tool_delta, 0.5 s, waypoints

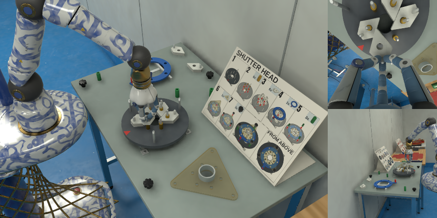R -99 856 865, 1 100 1, 76 0 -65, 5, tips 0 -10 146, 10 5 146, -8 5 146. Base. Camera 994, -3 69 73, 100 4 0

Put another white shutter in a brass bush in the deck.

R496499529502503505495t500510495i486493492m513492492 B500500500
